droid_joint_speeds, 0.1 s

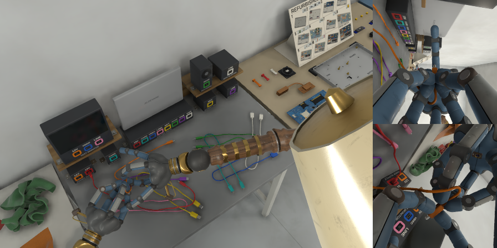R joints 37 55 -103 101 23 -8 29, 694 194 153, 42 89 -19, 7 18 98, 5, tips 0 -12 162, 116 0 177, 0 13 162, -123 0 174. L joints 80 63 -119 98 9 37 -85, 673 209 153, 52 -85 9, 64 46 61, 3, tips 0 11 176, 10 0 176, 2 -12 177, -12 2 177. Torso joints 352. Base. Camera 88 262 1184, 52 -30 -80, -55 -83 -5

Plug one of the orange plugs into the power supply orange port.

[0.00, 0.00, 0.00, 0.00, 0.00, 0.00, 0.00, 1.00, 0.000, 0.000, 0.000, 0.000, 0.000, 0.000, 0.000, 0.000, 0.000, 0.000, 0.000, 0.000, 0.00, 0.00, 0.00, 0.00, 0.00, 0.00, 0.00, 0.89, 0.000, 0.037, 0.010, 0.044, 0.002, 0.021, 0.000, -0.053, 0.011, -0.053, 0.000, 0.021, 0.000, 0.000, 0.000, 0.00]
